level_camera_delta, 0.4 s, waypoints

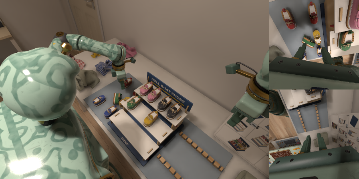R 289 389 214, 0 100 0, 75 0 66, 23. L -88 621 579, 2 100 -4, 28 -5 -96, 52. Base. Camera 799, -2 76 65, 100 2 0

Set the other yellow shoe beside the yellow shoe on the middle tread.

R500500500 L519593491496444498500 B500500500
